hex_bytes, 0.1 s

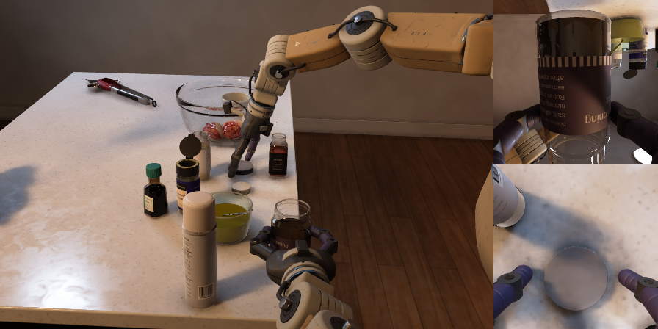R -7 564 1189, -28 95 12, 39 0 92, 81, tips 0 -49 146, 0 48 147. L 75 452 706, -3 15 99, -100 0 -3, 54, tips 0 36 146, 0 -35 146. Camera 581, 1 43 90, 100 -1 0

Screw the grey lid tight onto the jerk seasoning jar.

8008008008008008005F28008258018007E77FF800800800800800800B05800800800800800800
